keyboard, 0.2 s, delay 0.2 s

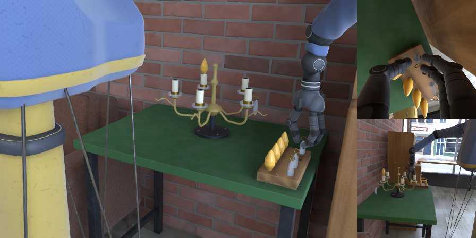R 434 443 1133, 0 100 -1, 52 -1 -85, 22, tips 0 -23 177, 15 22 178, -15 20 179. Base. Camera 520, 1 32 95, 100 -2 0

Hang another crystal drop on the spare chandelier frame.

> f4 x15 thumb 0 3 0 index 0 -3 0 middle 0 -3 0
